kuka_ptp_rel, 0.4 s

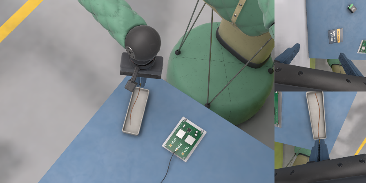R joints 104 26 -90 112 -77 91 -133, 637 49 84, 1 0 -100, 64 -77 0, 3. L joints 141 -11 118 95 40 77 116, 667 604 271, 0 0 -100, 0 -100 0, 110. Torso joints 465. Camera 1045 432 1193, -31 -30 -90, -72 69 2

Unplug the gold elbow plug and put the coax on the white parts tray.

R: PTP_REL {A1 -0.25, A2 -0.03, A3 -0.15, A4 0.15, A5 -0.31, A6 -0.19, A7 0.10}
R: GRIP(0.0)
